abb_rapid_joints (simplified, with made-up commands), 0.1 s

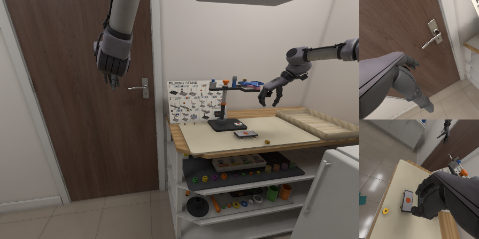R joints -23 49 112 78 -62 -65, 306 -366 218, 0 0 -100, 33 94 0, 33, tips 15 22 124, 23 71 126, 5 71 125, -11 40 66, -27 37 59. L joints 21 21 79 22 -64 -4, 592 424 272, 0 0 -100, -100 0 0, 96, tips 15 12 123, 26 -105 124, 5 -106 125, -16 -106 122, -40 -102 103. Torso joints 788. Base. Camera -417 247 471, 91 -18 -38, -19 -98 1
T_ROB_R: MoveAbsJ [-23.4,49.4,112.0,78.0,-62.1,-64.8], v10, fine, tool0;
T_ROB_R: g_MoveTo 33.5;
T_ROB_R: Set_thumb [14.7,22.5,124.4];
T_ROB_R: Set_index [22.6,70.9,125.5];
T_ROB_R: Set_middle [5.0,71.0,125.5];
T_ROB_R: Set_ring [-11.3,40.3,66.2];
T_ROB_R: Set_little [-27.0,37.4,59.1];
T_ROB_L: MoveAbsJ [21.2,20.8,78.8,22.4,-63.7,-4.4], v10, fine, tool0;
T_ROB_L: g_MoveTo 96.0;
T_ROB_L: Set_thumb [15.0,12.0,123.1];
T_ROB_L: Set_index [25.9,-105.4,124.4];
T_ROB_L: Set_middle [5.0,-106.2,125.3];
T_ROB_L: Set_ring [-16.1,-106.4,121.7];
T_ROB_L: Set_little [-39.7,-102.0,103.2];
Set_torso [788.0];
Set_base [0.0,0.0,0.0];

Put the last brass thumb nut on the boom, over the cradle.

T_ROB_R: MoveAbsJ [-19.4,40.8,103.0,75.8,-73.9,-84.1], v400, fine, tool0;
T_ROB_R: g_MoveTo 33.7;
T_ROB_R: Set_thumb [14.6,22.6,124.4];
T_ROB_R: Set_index [22.4,71.1,125.9];
T_ROB_R: Set_middle [5.0,71.3,125.1];
T_ROB_R: Set_ring [-11.4,40.3,66.3];
T_ROB_R: Set_little [-27.3,37.5,59.0];
Set_base [0.0,-0.1,0.0];
